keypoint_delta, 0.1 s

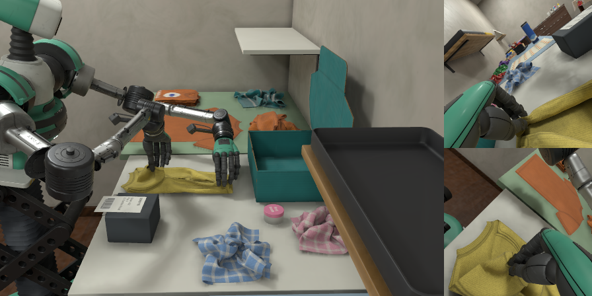R -213 553 1143, 0 99 -12, -4 12 99, 0, tips 16 42 126, 22 52 126, 5 50 126, -13 47 121, -28 49 109. L -4 581 1097, 3 89 -45, -5 45 89, 0, tips 16 -39 125, 22 -53 127, 6 -52 127, -13 -47 122, -28 -49 110. Base. Camera 1418, 0 40 92, 100 0 0

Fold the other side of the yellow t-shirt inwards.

R499514513501498492501500492t505544475i497475487m500486492r500500500l500500500 L500505510499498493500492486t505458476i496525488m499516491r500500500l500499500 B500500500
